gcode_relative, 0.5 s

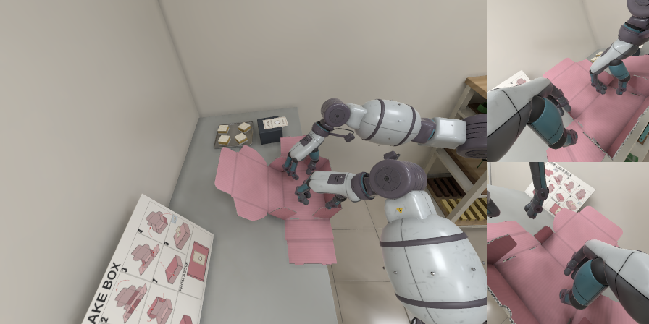R 718 -173 869, 1 6 -100, 73 68 5, 33, tips 21 32 153, 30 85 154, 6 86 154. L 617 -18 944, 20 -5 -98, -98 -6 -20, 45, tips 21 -25 154, 30 -91 154, 6 -91 155. Base. Camera 532 406 1549, 44 -57 -69, -87 -47 -17

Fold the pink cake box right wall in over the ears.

T1 G91 G1 X-30.2 Y-9.9 Z44.4 A5.1 B-7.3 C-6.6 S26.6
T1 M100 (thumb) 0.5 0.5 0.0
T1 M100 (index) 0.0 -0.4 -0.2
T1 M100 (middle) 0.0 -0.9 0.4
T2 G91 G1 X17.3 Y43.9 Z-21.0 A-5.4 B-3.8 C-19.1 S44.9
